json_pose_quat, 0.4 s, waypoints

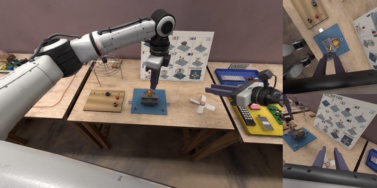R 587 -227 137, 58 58 -57, 71 -71 0, 32. L 523 45 166, -1 0 -100, 98 -17 -1, 24. Base. Head 13 51. Camera 144 17 561, 61 14 -78, 23 -97 0
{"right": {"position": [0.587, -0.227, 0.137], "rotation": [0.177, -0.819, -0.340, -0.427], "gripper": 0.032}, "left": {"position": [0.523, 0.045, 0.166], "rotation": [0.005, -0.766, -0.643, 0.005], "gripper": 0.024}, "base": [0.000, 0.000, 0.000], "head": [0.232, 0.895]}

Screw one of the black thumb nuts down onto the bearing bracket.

{"right": {"position": [0.587, -0.227, 0.138], "rotation": [0.178, -0.818, -0.341, -0.427]}, "left": {"position": [0.529, 0.025, 0.120], "rotation": [0.001, -0.728, -0.686, 0.001], "gripper": 0.016}, "head": [0.230, 0.894]}
